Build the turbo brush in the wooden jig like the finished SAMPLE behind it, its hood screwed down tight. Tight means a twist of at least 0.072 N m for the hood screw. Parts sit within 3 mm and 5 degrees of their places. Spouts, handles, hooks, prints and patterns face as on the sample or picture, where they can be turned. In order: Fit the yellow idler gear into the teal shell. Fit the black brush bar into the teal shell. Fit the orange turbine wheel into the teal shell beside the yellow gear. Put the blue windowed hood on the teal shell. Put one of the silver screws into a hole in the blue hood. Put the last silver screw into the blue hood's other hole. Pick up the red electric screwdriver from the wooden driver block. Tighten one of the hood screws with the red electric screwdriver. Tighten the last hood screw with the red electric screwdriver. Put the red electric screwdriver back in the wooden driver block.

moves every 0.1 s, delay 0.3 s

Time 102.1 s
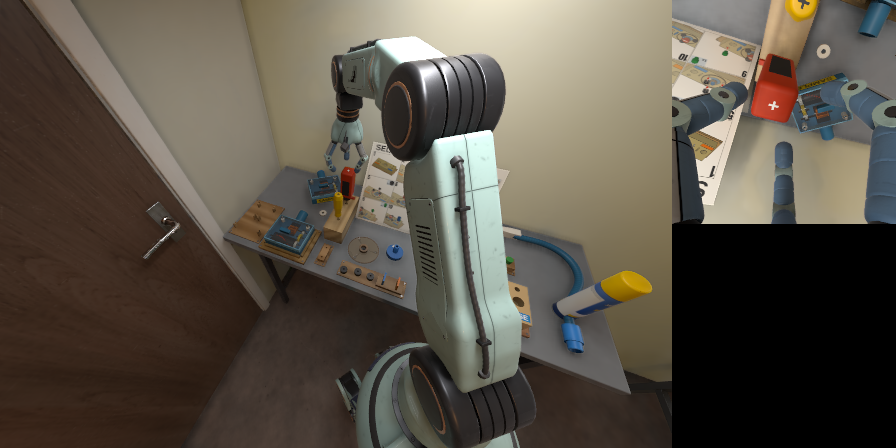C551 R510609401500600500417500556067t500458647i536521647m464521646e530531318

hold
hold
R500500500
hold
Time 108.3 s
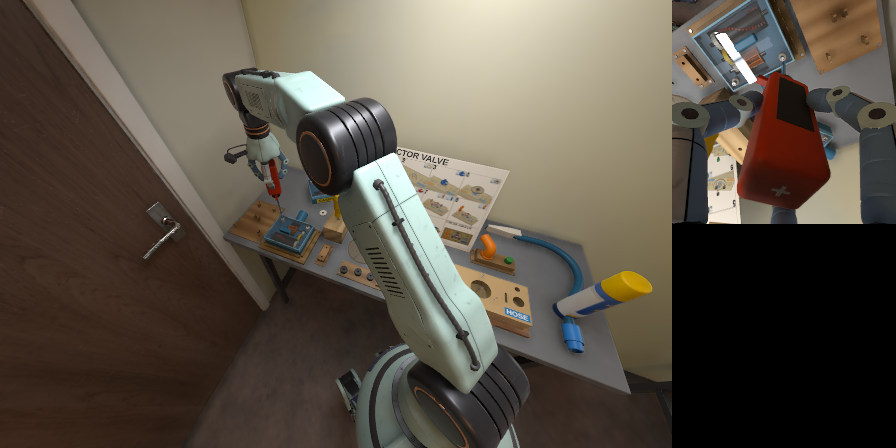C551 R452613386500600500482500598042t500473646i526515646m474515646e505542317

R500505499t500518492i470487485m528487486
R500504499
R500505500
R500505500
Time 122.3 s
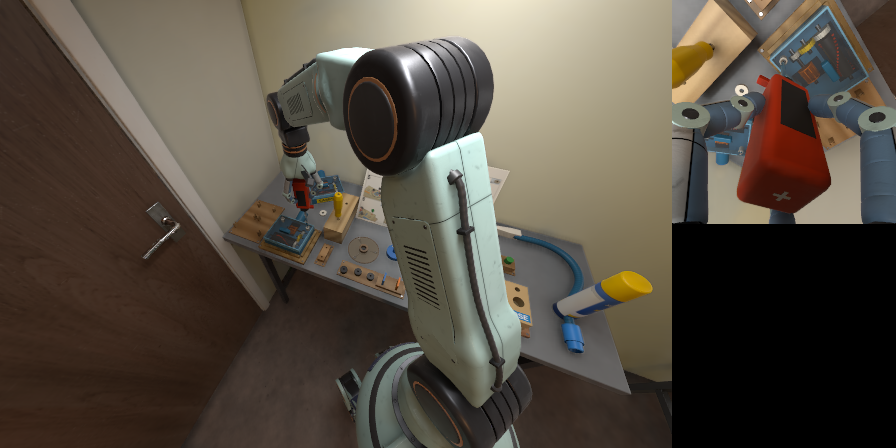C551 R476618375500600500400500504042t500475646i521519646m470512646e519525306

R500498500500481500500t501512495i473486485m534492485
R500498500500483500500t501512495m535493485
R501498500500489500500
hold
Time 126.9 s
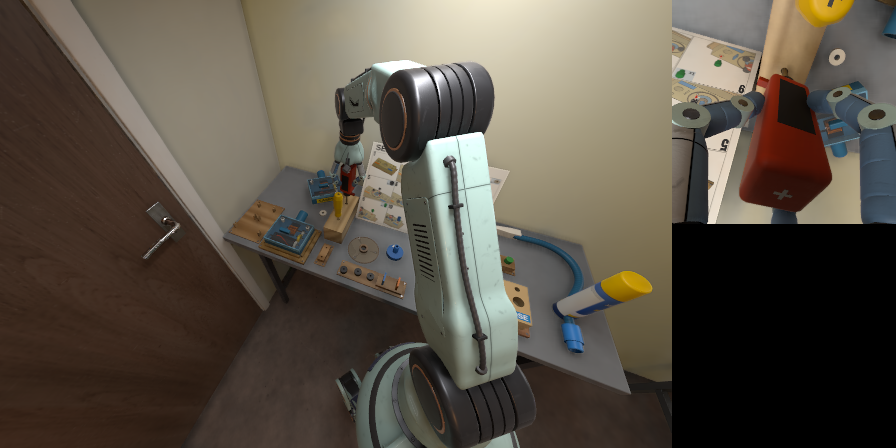C551 R512627401500600501420500560042t500475646i525516646m473516646e530534321

hold
hold
R500501499t500506498i484494494m516494494
Rt500499500i499500500m501500500
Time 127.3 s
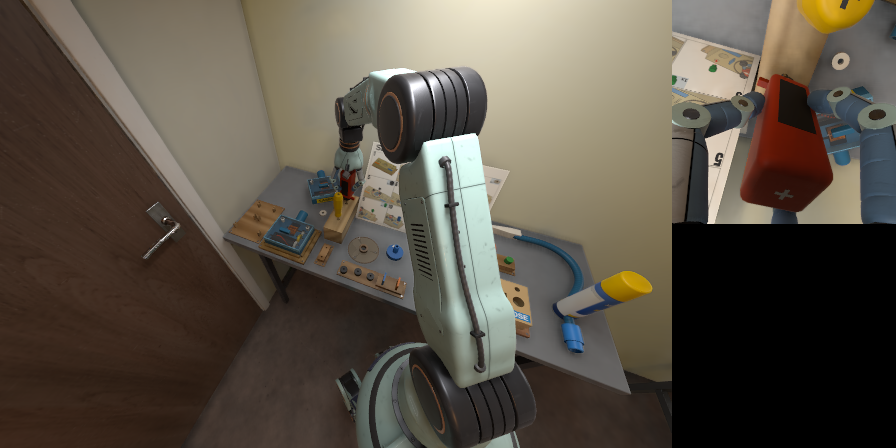C551 R512631401500600500420500560042t500475646i525516646m473517646e530535322

R500500500t500498500i502501500m498501500
Rt500496500i503502500m497502500
Rt500487500i508504500m491505500
Rt500487501i509505500m489506501
Ri506503500m493503501
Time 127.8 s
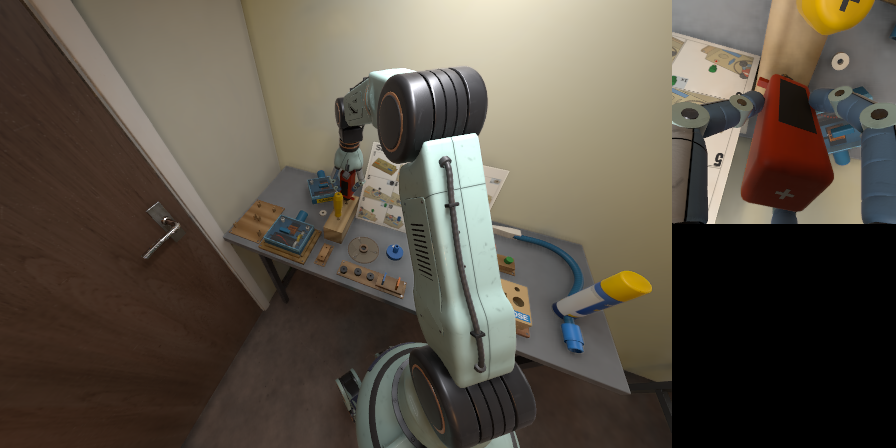C551 R512631401500600500420500560045t500473646i527517647m472517646e530535322

Ri503501500m499500501
hold
Ri500499500m502499500
hold
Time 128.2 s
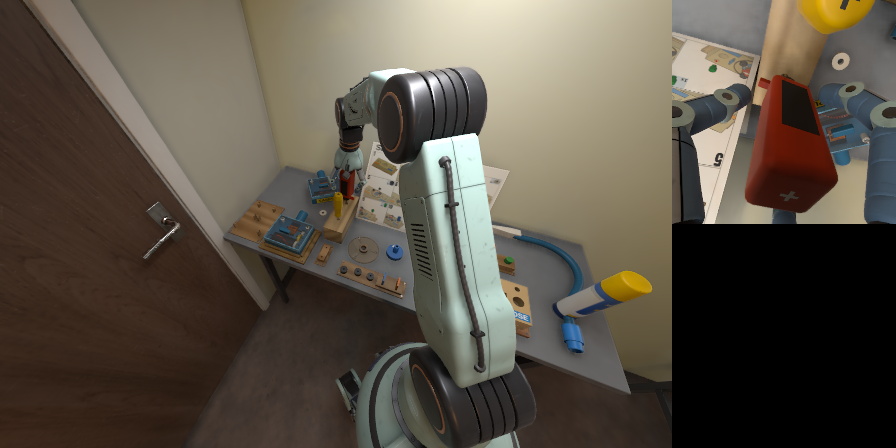C551 R512631401500600500420500560067t500461647i535521647m462522647e530535322

hold
R500491500
R500479500
R500465500
R500456499
R501455496504500501500
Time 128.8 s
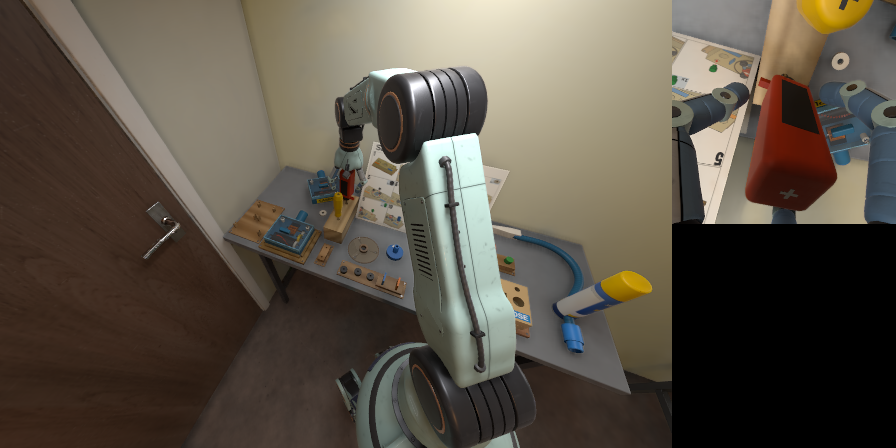C551 R512630401500600500420500560066t500460647i536521647m464521647e530535322

R502459492510500503500
R504471487514500504500
R504483484517500504500
R504490484518500505500
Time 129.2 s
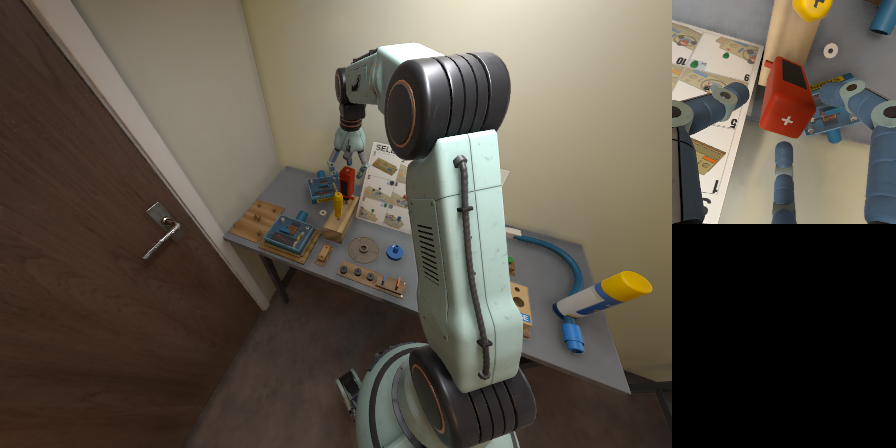C551 R512613400500600503420498560066t500460647i536520647m464521647e532529316

R504492484518500505500
R504493485518500504500
R504494485518500504500
R504494485517500505500
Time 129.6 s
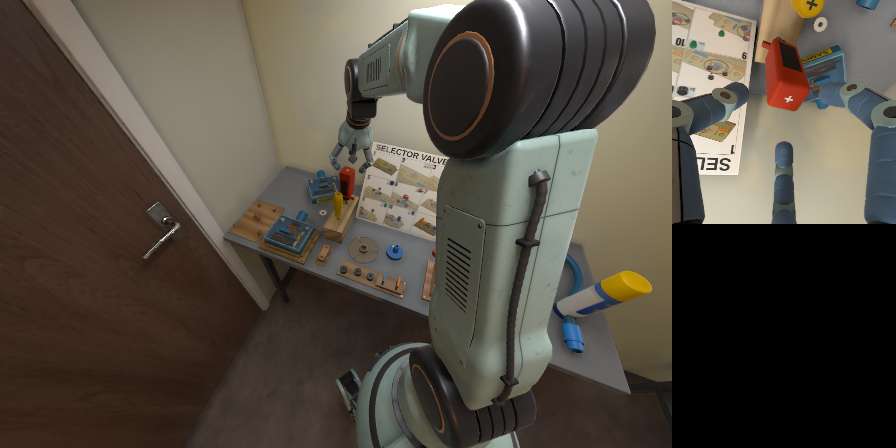C551 R513603395493596527421478557066t500460647i536520647m464521647e536516297

R504494487516500505500
R503496490512500503500
R502498494507500501500
R500499498503500501500
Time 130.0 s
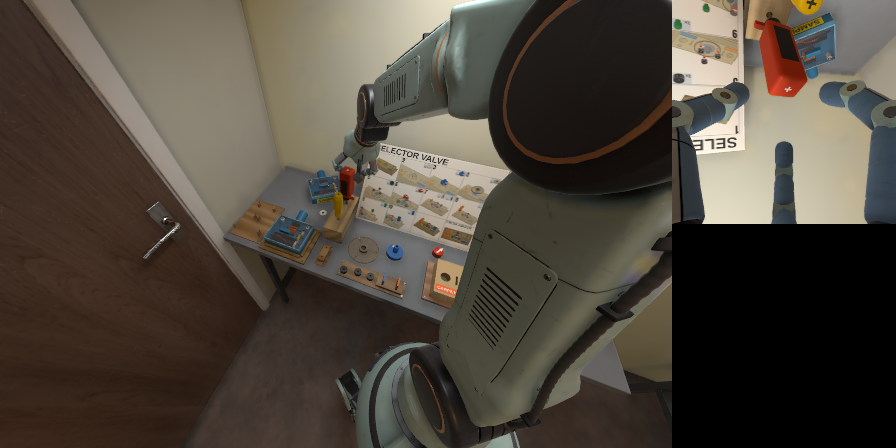C551 R515600389487585552423458548066t500460647i536520647m464521647e540509280

hold
hold
hold
hold
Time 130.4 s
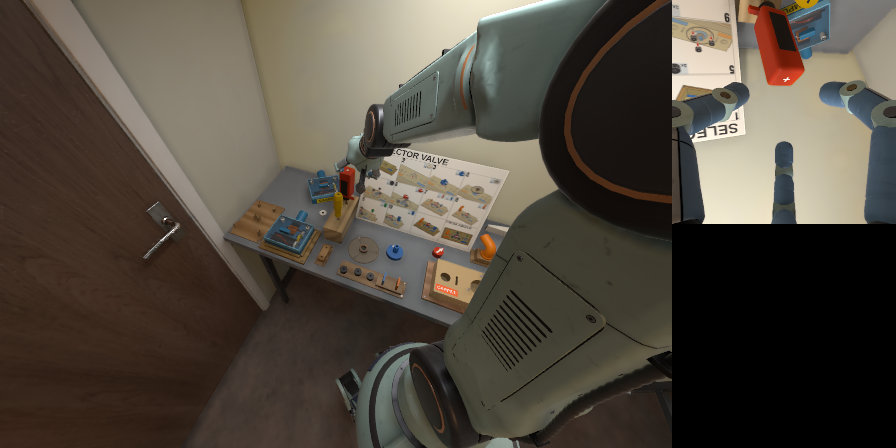C551 R515599386484577562425450543066t500460647i536520647m464521647e541508273

hold
hold
hold
hold
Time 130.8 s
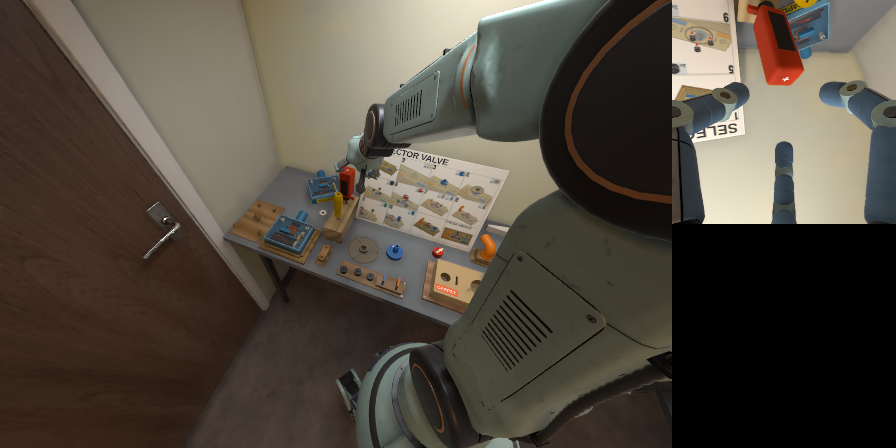C551 R515599386484577562425450543066t500460647i536520647m464521647e541508273

hold
hold
hold
hold
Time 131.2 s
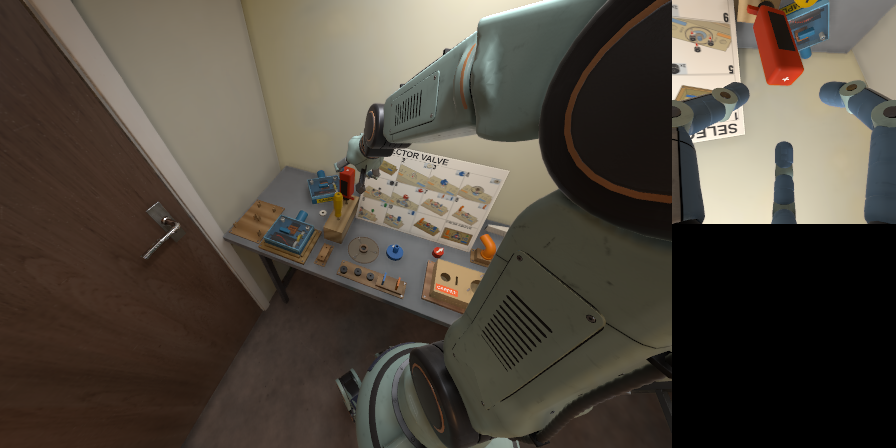C551 R515599387484577562425450543066t500460647i536520647m464521647e541508273

done
